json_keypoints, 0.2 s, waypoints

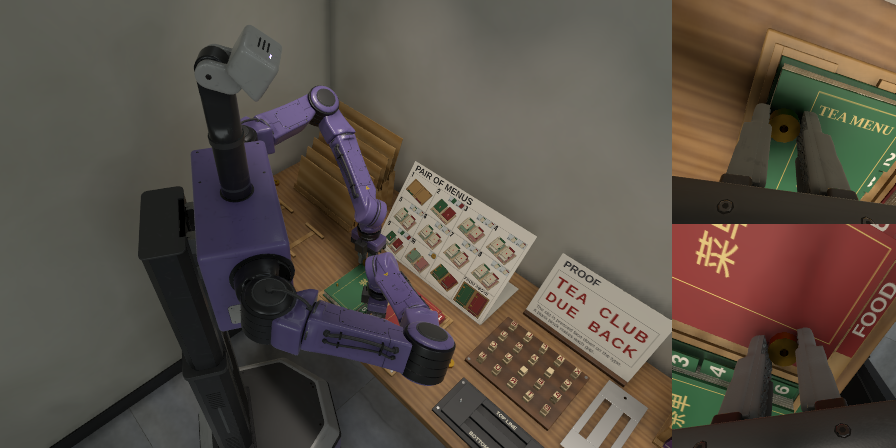R 358 -70 52, 0 0 -100, -46 -89 0, 23. L 389 132 52, 0 0 -100, 58 -82 0, 24. Base. Camera 67 -757 1177, 17 68 -72, 97 -24 0
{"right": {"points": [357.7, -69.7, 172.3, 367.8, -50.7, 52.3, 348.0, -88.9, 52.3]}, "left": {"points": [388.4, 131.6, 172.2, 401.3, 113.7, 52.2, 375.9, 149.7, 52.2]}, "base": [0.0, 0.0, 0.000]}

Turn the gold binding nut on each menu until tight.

{"right": {"points": [357.8, -69.6, 172.2, 373.7, -61.9, 52.2, 342.1, -77.7, 52.2]}, "left": {"points": [388.5, 131.8, 172.1, 388.4, 113.6, 52.1, 388.9, 150.0, 52.1]}, "base": [0.0, -0.1, 0.000]}
